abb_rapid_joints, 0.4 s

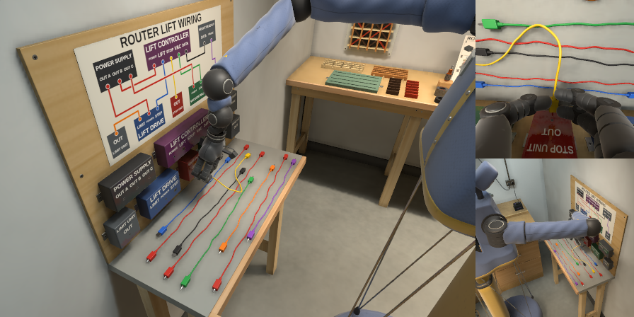R joints 87 23 -113 99 -64 -21 77, 783 -50 90, 25 -2 -97, 5 100 -1, 5, tips 0 -16 160, 15 9 162, -15 14 161. Torso joints 868. Base. Camera 335 681 768, 33 -74 -58, -91 -40 0
MoveAbsJ [87.2,23.0,-112.8,98.8,-63.9,-20.9,77.2], vmax, fine, tool0;
g_MoveTo 5.3;
Set_thumb [0.0,-16.5,160.3];
Set_index [15.2,8.6,162.4];
Set_middle [-15.2,14.0,161.2];
Set_torso [868.5];
Set_base [0.0,0.0,0.0];

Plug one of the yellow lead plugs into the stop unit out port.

MoveAbsJ [87.1,23.0,-112.7,97.5,-63.0,-21.6,75.7], vmax, fine, tool0;
g_MoveTo 0.0;
Set_thumb [0.0,4.8,146.1];
Set_index [15.2,-11.1,150.1];
Set_middle [-15.2,-3.7,151.0];
Set_base [0.0,0.2,0.0];
